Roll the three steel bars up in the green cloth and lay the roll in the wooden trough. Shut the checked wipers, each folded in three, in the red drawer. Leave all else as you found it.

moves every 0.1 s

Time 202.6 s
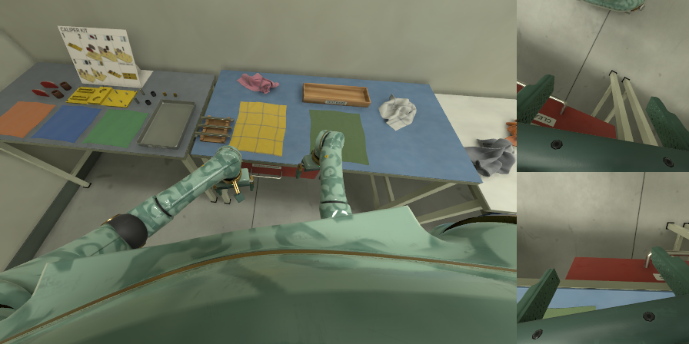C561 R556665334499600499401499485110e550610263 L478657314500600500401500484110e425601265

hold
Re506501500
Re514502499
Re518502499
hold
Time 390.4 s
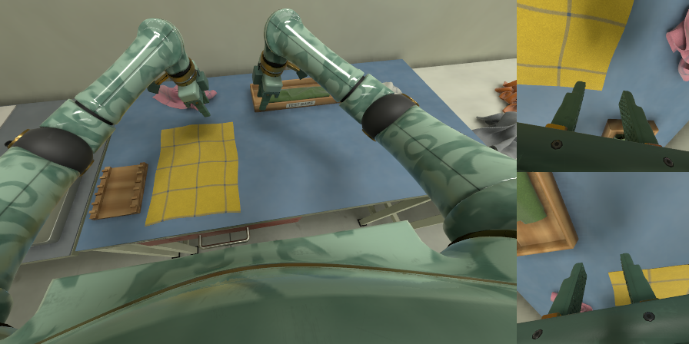C561 R503601371480597515513518402042e569563316 L458600364514597521484481597042e416562293

B490551500
B491548499
B491544499
B492540500
B493535500
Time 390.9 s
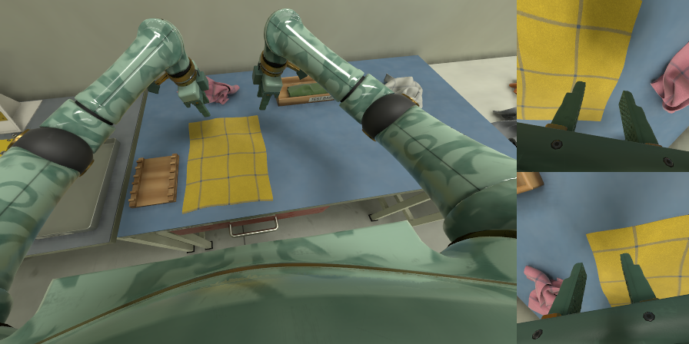C561 R503600371481597515513518402042e566563315 L458600364514597521484481597042e413562292

B494529500
B496523500
B497516500
B498510500
hold
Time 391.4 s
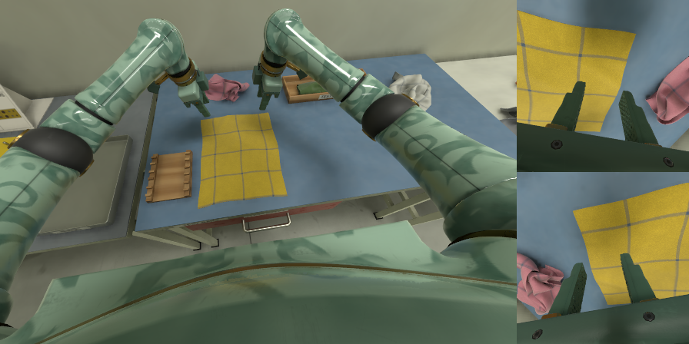C561 R503600371481597515513518402042e566563315 L458600364514597521484481597042e413562292

hold
hold
hold
hold
R500500500500503500500 L499500500500497500500
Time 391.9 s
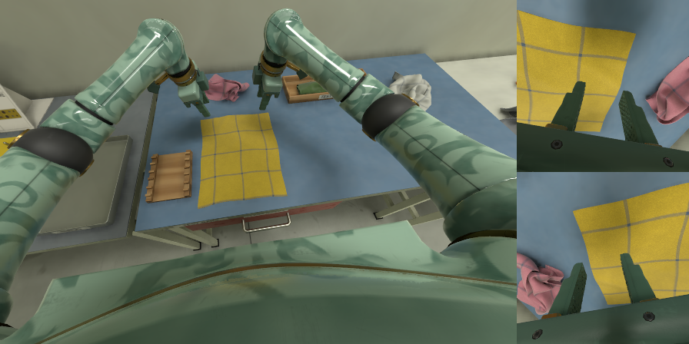C561 R503600371480597515513518402042e566563315 L458600364514597521484481597042e413562292

R500502501500505501500 L499502501500495499500
R499503502499507501500 L499503502500493499500
R499503503499509501500 L498503502500491499500
R499503504500511501500 L498503503500489498500
R500504503499513502500 L497504504499487498500
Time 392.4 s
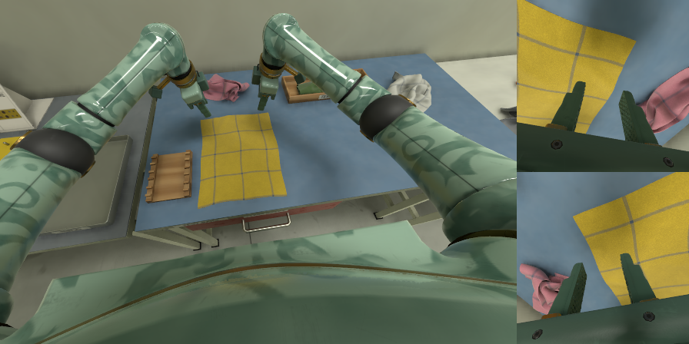C561 R502603372482597517495516401042e565564315 L456602366512597523466482593042e413562292

R500504504499514502500 L497505504499486498500
R499505505499515502500 L497505504500485498500
R499505505499516502500 L497506504500484498500
R499505505499516502500 L497506505500483498500
R499506505499517502500 L496506505499483498500
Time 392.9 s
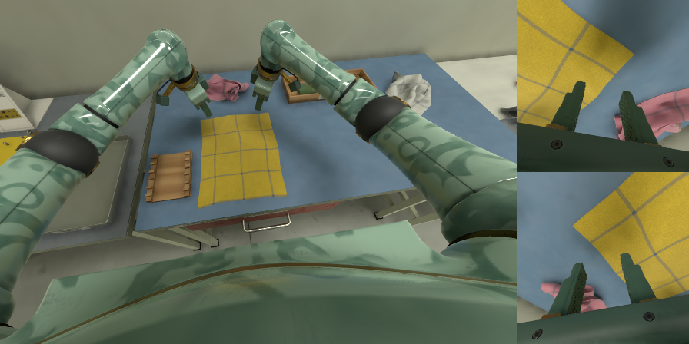C561 R502606375484597520465513407042e563564315 L455605368509596525439485578042e414563292

R500507505499518502500 L496506505499483497500
R499506505499519502500 L496506505500482497500
R499506506499519503500 L496507505500481498500
R500506506499518503500 L495507505500481498500
R500507506499518502500 L496507505499481497500
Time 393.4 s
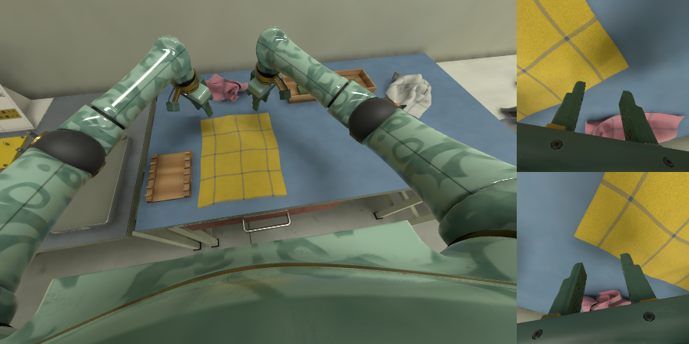C561 R502609378487597523437509423042e559565315 L452609371505596526417489555042e417564293

R499506505499519502500 L496507505499481497500
R499506505499519502500 L496506505500482498500
R499506505499517502500 L496506504500483498500
R500506505499517502500 L497506504500483497500
R499505505499516502500 L496506504500483498500
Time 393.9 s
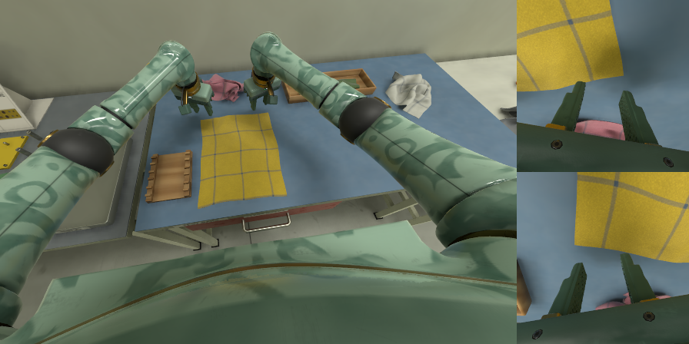C561 R501614382492597524413505452042e554565315 L450613374501597526402495520042e420564294

R499505504499515502500 L496506504499484498500
R500505504500514502500 L497505504499486498500
R500505504500513502500 L498504503500487498500
R500504503499512502500 L498503503500488499500
R499503502499510501500 L498503502500490499500
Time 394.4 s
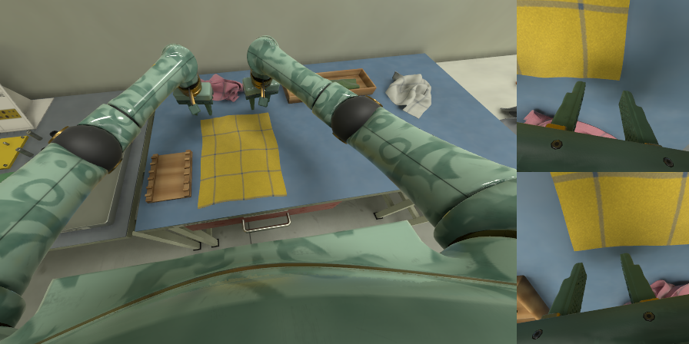C561 R501616384495597524404501474042e550564314 L449616376498597524400498496042e424563295

R499502502500508501500 L498502502500492499500
R500501502500507501500 L498502501500493499500
R500501501500505501500 L499501501500495499500
R500500500500503500500
hold
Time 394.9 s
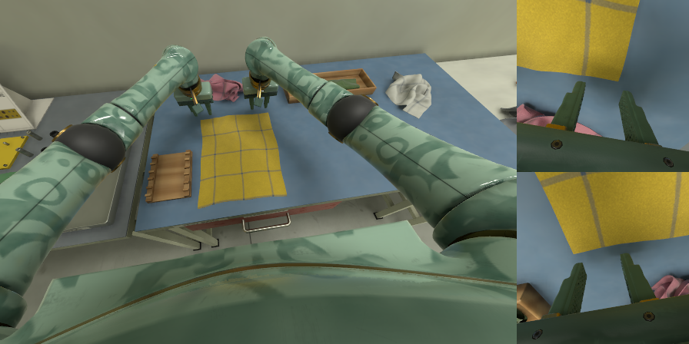C561 R501618385497597524401500485042e547563314 L448617377497597524401500486042e426563296

hold
hold
R502503500499500500497 L501502500499499500497
R504506500498500500500 L502506501498499500500
R504507501498500500500 L503508503498500500500
R505508501498500500500 L503509503498500500500
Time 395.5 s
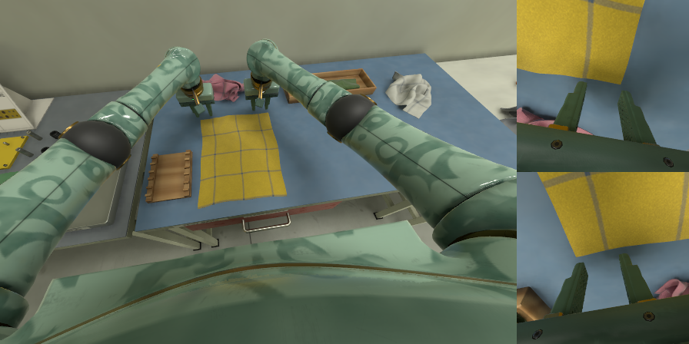C561 R502620385497598522401500485039e546563314 L449620378497598521401500485039e430562297

R504509500498500500500 L503509502498500500500
R502509500498500500500 L502508501
R501508500 L501507500499500500500
R501507500 L500506499
R500506499 L500505499
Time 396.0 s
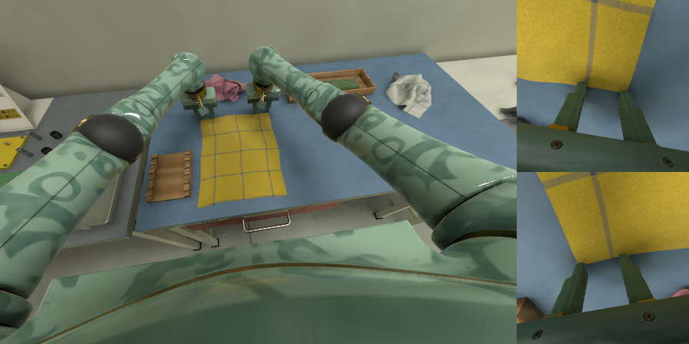C561 R503625385497598519401500485039e543562314 L449624379497598519401500485039e436560298

R500504499 L500504499
L500502499500500500497
R500501500500500499497
R500501500500500499509
R500500500500500500500
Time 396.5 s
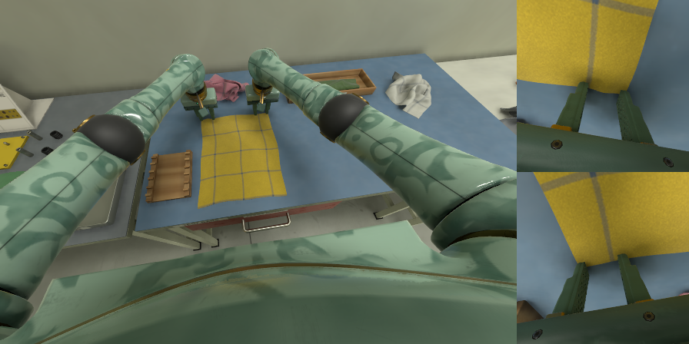C561 R503626385497598519401500485036e542562314 L450625379497598519401500485036e436560298

hold
hold
L499502500500500500503
hold
hold
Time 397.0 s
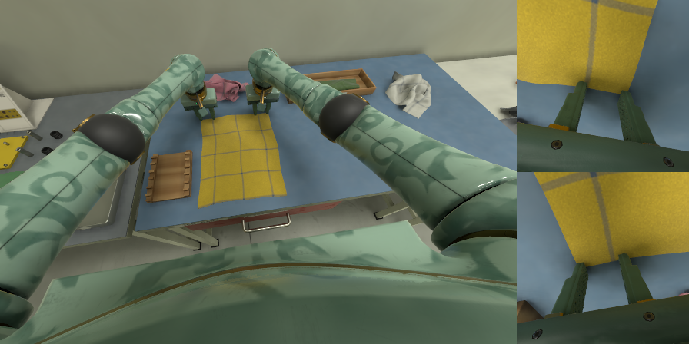C561 R503626385497598519401500485038e542562314 L449625379497598519401500485038e436560298

L499502499500500500497
hold
R500501500
hold
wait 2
R500502500500500500496 L500502499500500501497
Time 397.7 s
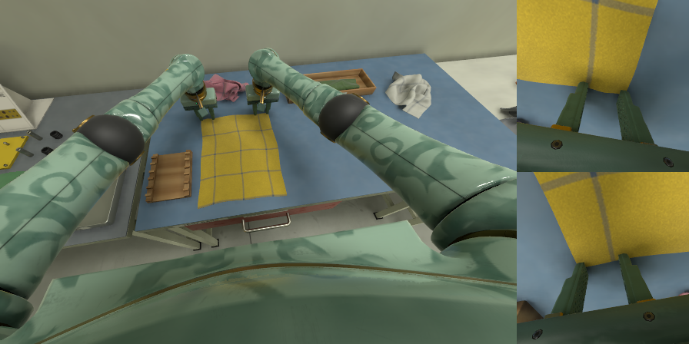C561 R503626385497598519401500485038e542562314 L450625379498598519401500485036e436560298

R499502500500500500490 L501502499500500501493
R498501499 L501502500
R498501499500500500496 L501502500499500500495
R498502500 L502502500
R498501500500500500495 L502502500500500500495
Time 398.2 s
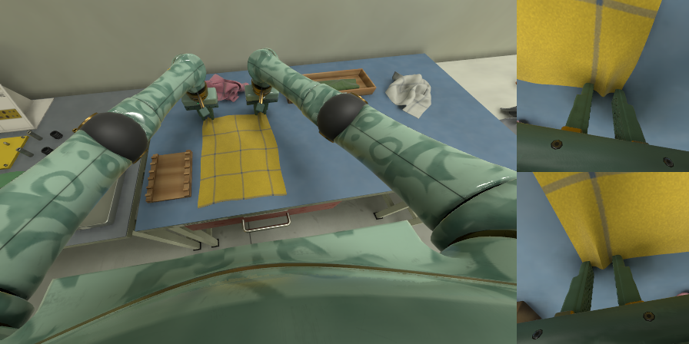C561 R502626385497598519401500485024e541562314 L450625379497598519401500485024e438559299

R497501499
R497501499500500500495 L501502499500500500496
R497501499 L502502499
R498501499500500500496 L502502500500500500495
R497501499 L503502500
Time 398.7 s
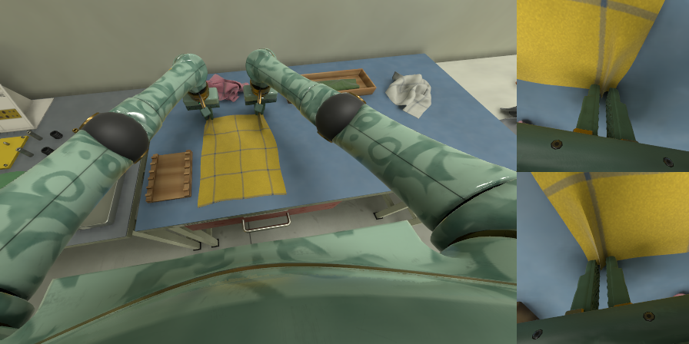C561 R501626385497598519401500485010e540562314 L452625379497598519401500485010e438559299

R497501500500500500497 L502502499500500500497
R497501500 L502502499
R498501499500500500495 L501502500500500500495
R498501499 L502501500
R498501500 L502501500
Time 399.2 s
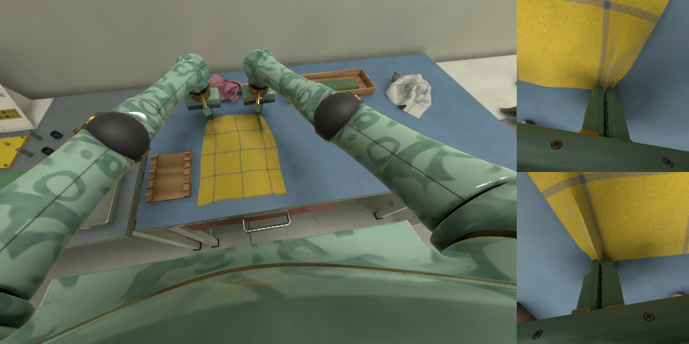C561 R500626385497598519401500485002e539561313 L453625379497598519401500485002e439559299

hold
hold
hold
R499498498 L501498498
R499494496 L501494496
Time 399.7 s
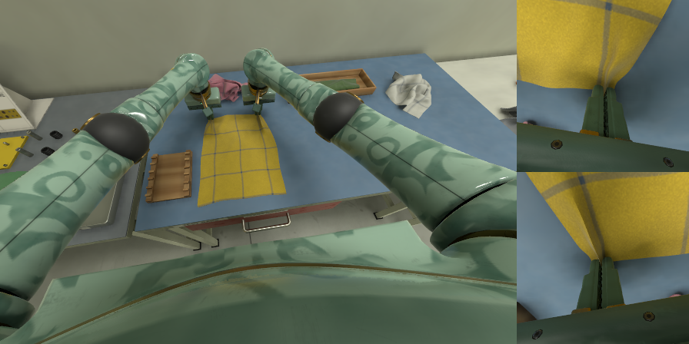C561 R500625384497598519401500485002e539561313 L453624379497598519401500485002e439559298

R501489494501500501500 L500490494501500500500
R502486492502500501500 L500486491502500501500
R503486491502500500500 L500485490502500501500
R502486490502500500500 L501486490502500500500
R501486490502500500500e518504501 L502487490502500500500e482503495
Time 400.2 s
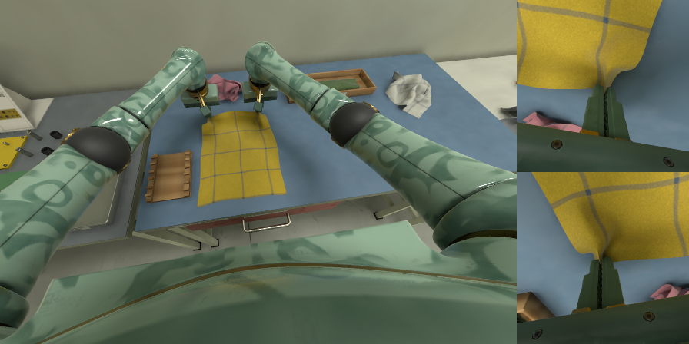C561 R500619381497597523401500485002e550567313 L453618375496597523401500485002e427565295

R502486488502500500500e517504500 L502486489502500500500
R502485487503500501500e517506499 L502485488503500500500
R502486486503500501500 L502486486503500500500
R502486486504500501500 L502486485503500500500
R502487485504500501500 L502486486504500501500
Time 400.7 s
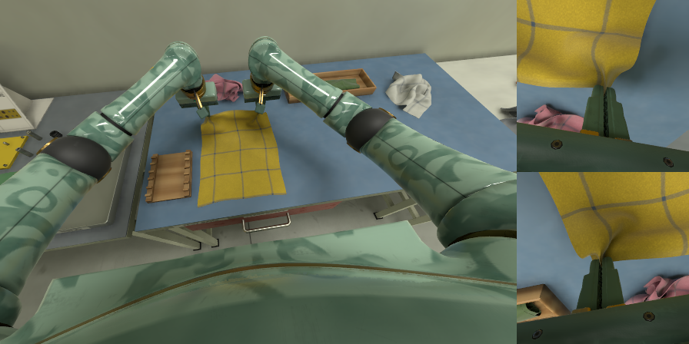C561 R502610373495595530401500486002e559570312 L454609367496595529401500485002e418567292

R502488485504500500500 L502488486504500501500
R502490485504499500500 L502490485504500500500
R502491486504500501500 L502491486504500500500
R502492486504500501500 L502492486504500501500
R502493486504500500500 L503493486504500501500
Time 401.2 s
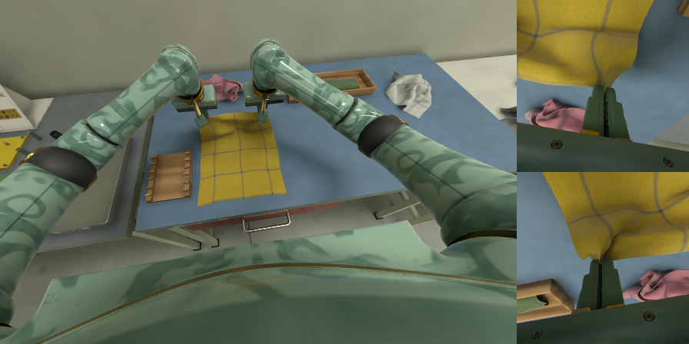C561 R503605365494592538401500485002e567572311 L455604360494593537401500485002e410569288

R502494486504500500500 L502493486504500501500
R502494486504500501500 L502494486504500501500
R502494485504500501500 L502495486504500500500
R502496485504500501500 L503496485504500500500
R502498485504500501500 L502497485504500501500
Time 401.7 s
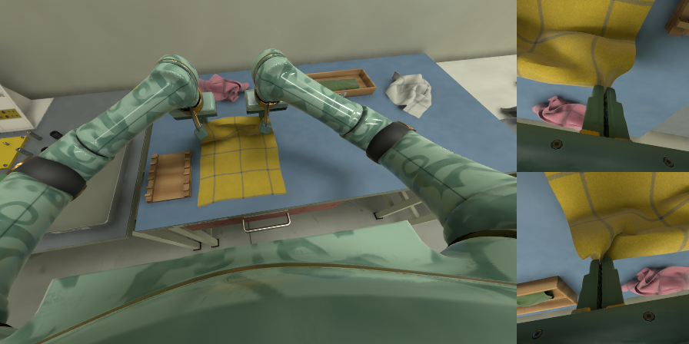C561 R504602358493589545401500485002e572575308 L456601353494589544401500485002e405570284

R502500485504500501500 L502499485505500501500
R503502485504500500500 L502502485505500501500
R502504485505500500500 L503504485504500500500
R502506485505500501500 L502506485504500500500
R502507484504500501500 L502508485504500501500
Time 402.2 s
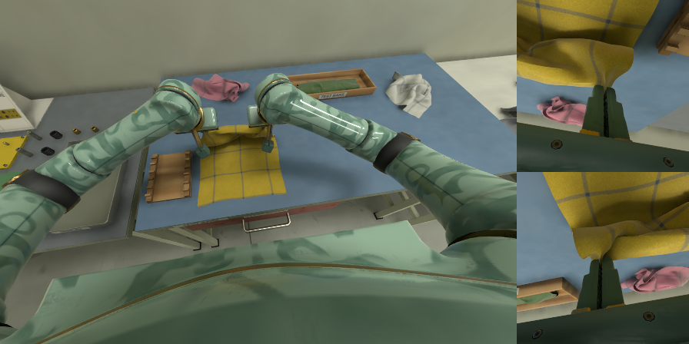C561 R505604350492585552401500485002e576579305 L458603344493585552401500485002e402574279

R502508484504500501500 L503508485505500501500
R503509485504500501500 L502509485504500501500
R502510486504500500500 L502509485504500501500
R502510486504500500500 L502510486504500501500
R502510486504500501500 L502511486504500500500
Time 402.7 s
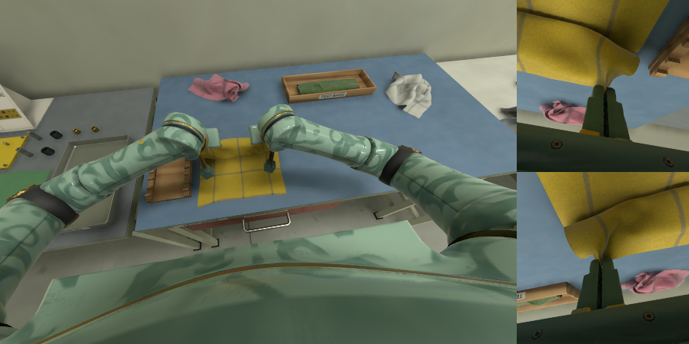C561 R506609342491580559401500485002e580584299 L459608336491580559401500485002e400579274

R502511486504500501500 L502511486504500500500
R502512487505500501500 L502512486504500501500
R502513488504500500500 L502512487504500501500
R502513487503500500500 L503512488504500500500
R502512488503500501500 L502512489503500500500
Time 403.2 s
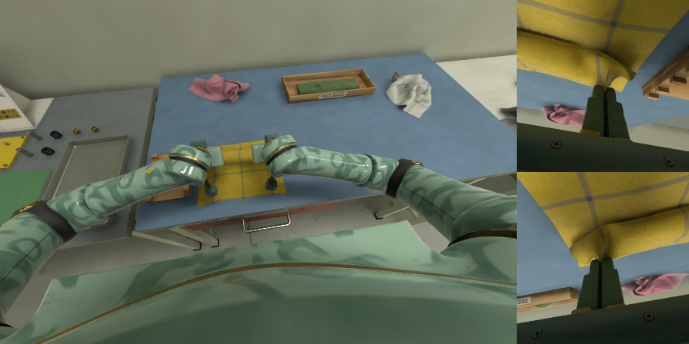C561 R507617334490575565401500485002e583589294 L460615329490575565401500485002e399584267

R502510489e505502495 L501511489
R501509489 L501510489
R501509490 L502509489
R501508492 L502507491
R501505494 L501505494
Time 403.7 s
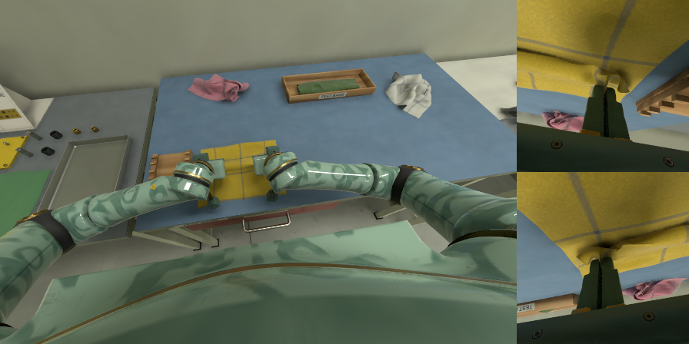C561 R508622329490574566401500485002e585591291 L461620324490575566401500485002e398587264

R501503496 L500503497
hold
hold
hold
R499495504499500499500 L500495504499500500500
R498490508498500499500 L499490508498500500500
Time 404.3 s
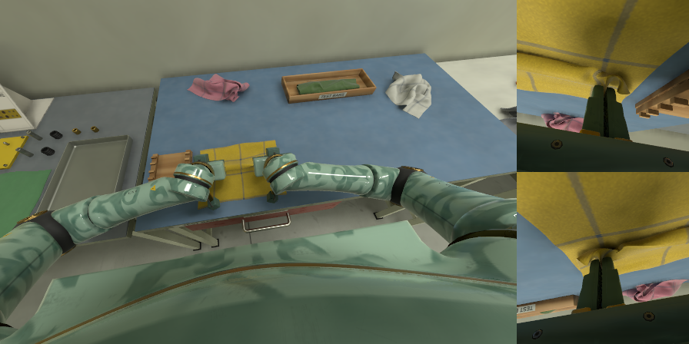C561 R508622329490575566401500485002e585591290 L461621323490575566401500485002e399587264

R498487511496500499500 L499487511496500500500e501491512
R497484514495500500500 L499485514495500499500
R497483515495500500500 L498483516495500499500
R497483516495500499500 L498483516495500499500
R497483516495500499500 L498483516495500499500
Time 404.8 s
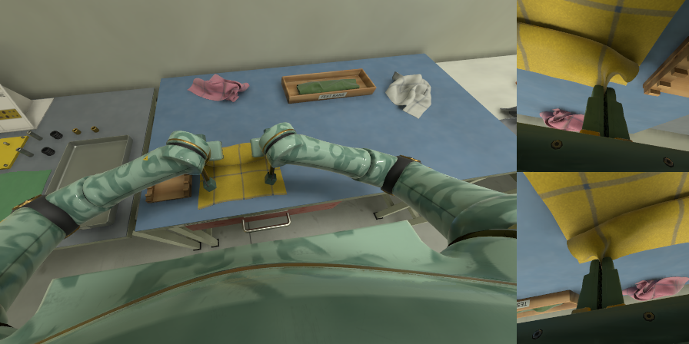C561 R507613337491581559401500485002e581587296 L460612332492581558401500485002e400582271

R498484516496500499500e493488515 L497484516496500500500
R498484517496500499500 L497484517496500499500
R497483518496500500500 L498483518496500499500
R497484518496500500500 L497484519496500500500
R498486519496500499500 L497486519496500500500
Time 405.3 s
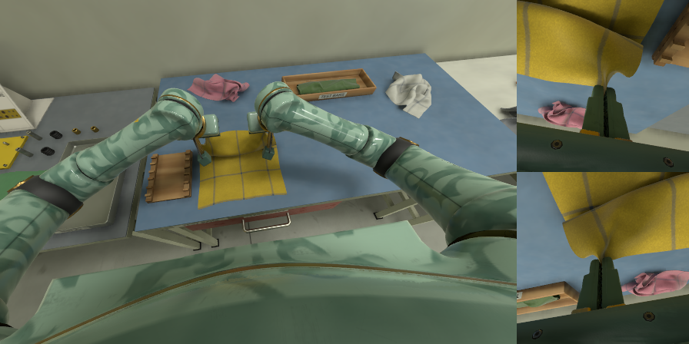C561 R505604347492585552401500485002e577581304 L458603341492585551401500485002e402576278

R498489519496500499500 L498489518496500499500
R497493518495500500500 L497494518496500499500
R497497517496500500500 L497497517496500499500
R497500517496500499500 L498500517496500499500
R498502517496500499500 L497502517496500499500
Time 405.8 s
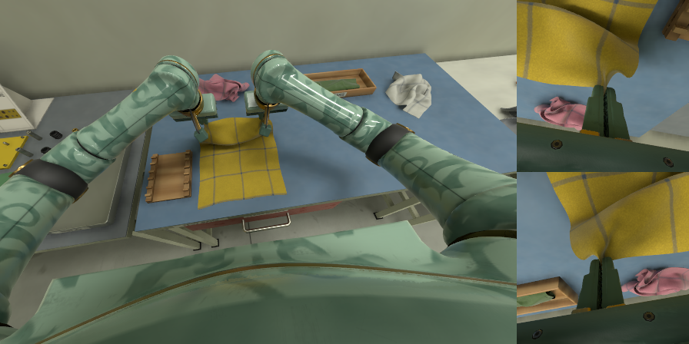C561 R504602357494590544401500485002e571575308 L457600351494590544401500486002e406571284

R498503517496500500500 L497503517496500499500
R497503516496500500500 L497504516496500500500
R498504516496500499500 L498504515496500500500
R498505516496500499500 L498505515496500499500
R498505515496500499500 L498505515496500499500
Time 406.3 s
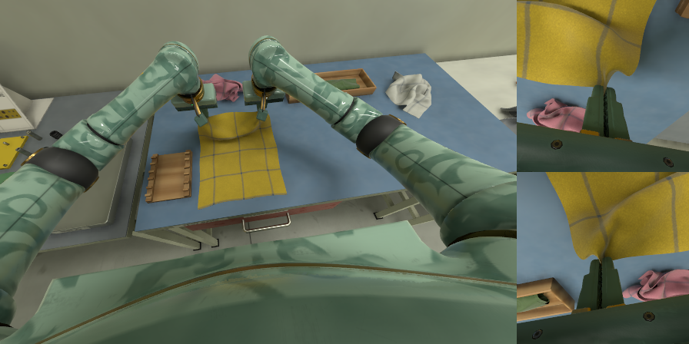C561 R502604366495593536401500485002e565572311 L456603361495593536401500485002e412569288

R497507515496500500500 L497506515496500500500
R498508515496500500500 L498508515496500500500
R498511515496500499500 L498512515496500499500
R498513515497500499500 L497513515496500499500
R498514515497500500500 L498514514497500500500
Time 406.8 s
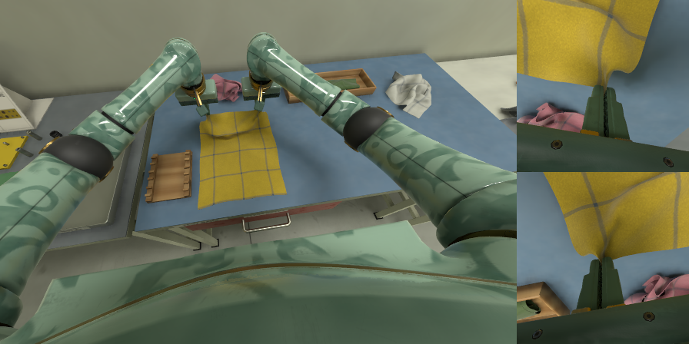C561 R501610375496596528401500485002e557569313 L454609369496596527401500485002e420566293

R498515513497500500500 L499515513497500500500
R498515512497500499500 L498515512497500500500
R499513511497500499500 L498513511498500499500
R499512509498500500500 L498512509498500500500
R499511508499500500500 L499512508498500500500
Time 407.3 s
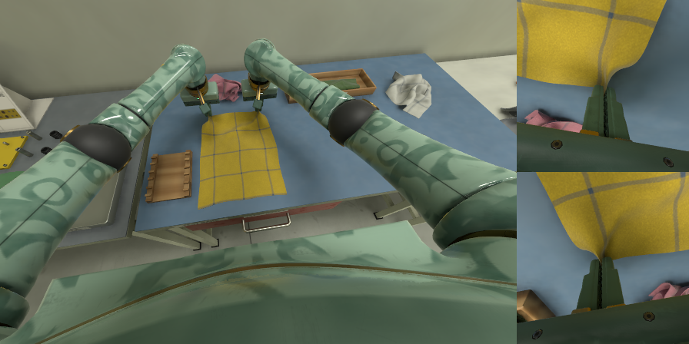C561 R500618381497598521401500485002e548565314 L453617376497598521401500485002e429563296

R498511508499500500500 L500511508
R499511507499500500500 L499510507499500500500
R499509505499500500500 L499509505
R499507504 L499506504
R500505503 L499505502500500500500
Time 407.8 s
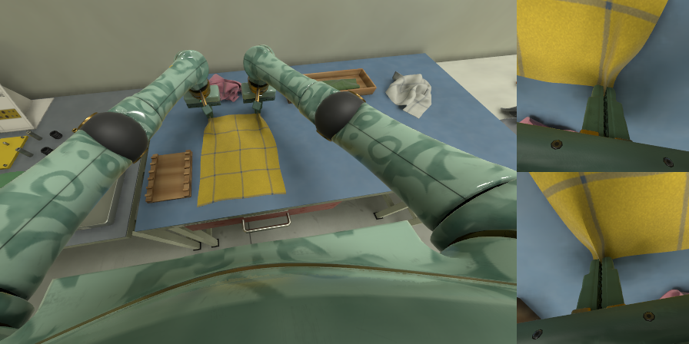C561 R499624385497598519401500485002e539560313 L453623379497598519401500485002e438559299

R500504502 L500504501
R500503500 L500503501
R500502500 L500502500
hold
hold
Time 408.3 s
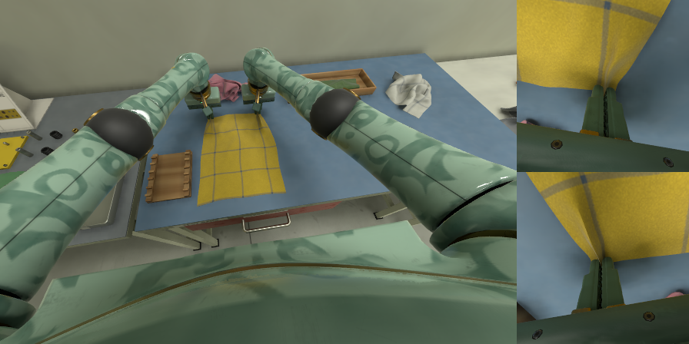C561 R499626386497598519401500485002e537559313 L453625380497598519401500486002e441558299

L500500500
hold
hold
hold
hold
hold
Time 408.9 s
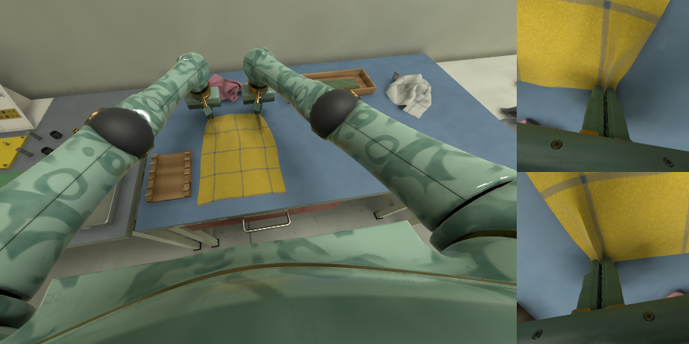C561 R499626386497598519401500485002e537559313 L453625380497598519401500485002e442557299

L501501500
hold
hold
hold
R500501500 L500501499
L500502499
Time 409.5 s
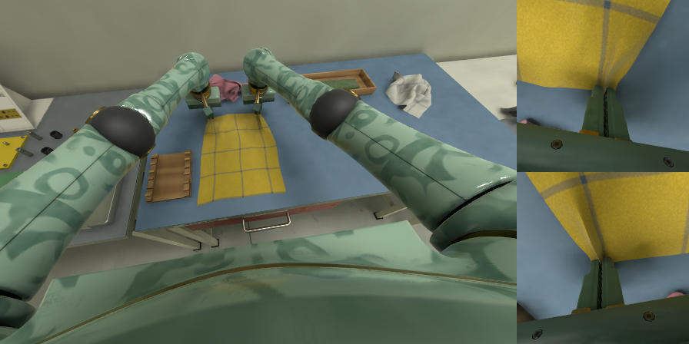C561 R499626386497598519401500485002e536559313 L453625380497598519401500486002e442557299

hold
hold
R501501500500500500510 L499502499499500500510
R503501500500500500511 L497502499499500500511
R504501500 L497502499
